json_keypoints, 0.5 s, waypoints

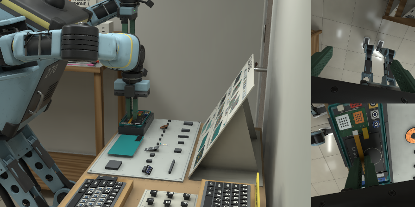R 424 -132 899, 0 0 -100, 100 -1 0, 7. L 329 231 1105, 0 0 -100, 0 -100 0, 110. Base. Camera 756 -1616 1405, -16 94 -29, 98 17 1
{"right": {"points": [423.2, -132.1, 1019.2, 410.1, -131.6, 899.2, 437.1, -131.8, 899.2]}, "left": {"points": [328.8, 230.7, 1224.8, 328.7, 165.7, 1104.8, 328.7, 295.7, 1104.8]}, "base": [0.0, 0.0, 0.000]}

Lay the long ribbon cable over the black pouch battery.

{"right": {"points": [422.9, -132.2, 1018.8, 402.3, -131.7, 898.8, 444.3, -132.0, 898.9]}, "left": {"points": [328.7, 230.7, 1225.1, 328.7, 165.7, 1105.1, 328.7, 295.7, 1105.1]}, "base": [0.0, 0.1, 0.000]}
